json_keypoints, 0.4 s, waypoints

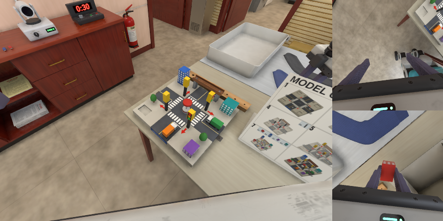R 487 -611 935, 1 -1 -100, -99 16 -1, 39. L 341 334 1163, 0 0 -100, 0 -100 0, 128. Base. Camera 144 -9 1345, 60 -8 -80, -13 -99 0
{"right": {"points": [486.2, -610.6, 1055.0, 516.1, -615.9, 935.2, 457.6, -606.7, 934.8]}, "left": {"points": [340.7, 334.2, 1283.2, 340.8, 260.2, 1163.2, 340.6, 408.2, 1163.3]}, "base": [0.0, 0.0, 0.000]}

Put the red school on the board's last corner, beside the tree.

{"right": {"points": [505.5, -542.8, 1115.0, 533.2, -547.6, 995.1, 478.2, -538.7, 995.0]}, "left": {"points": [340.7, 334.3, 1283.3, 340.9, 260.3, 1163.3, 340.6, 408.3, 1163.3]}, "base": [-0.2, 0.0, 0.000]}
